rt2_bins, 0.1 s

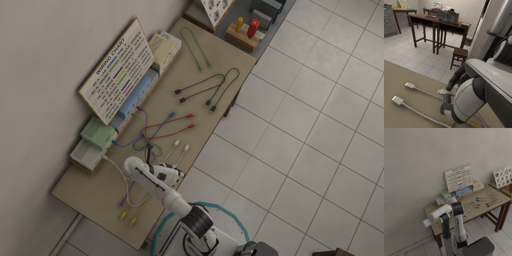R 359 -226 46, 2 -44 -90, -100 -6 1, 2, tips 24 49 155, 26 80 157, 9 64 89, -15 61 79, -31 59 72. Base. Camera 135 172 1973, 13 -31 -94, -85 -52 6

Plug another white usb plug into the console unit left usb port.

0 137 125 135 128 128 142 255 128 129 128 128 128 128 128 128 128 128 128 128 128 128 128 128 128 128
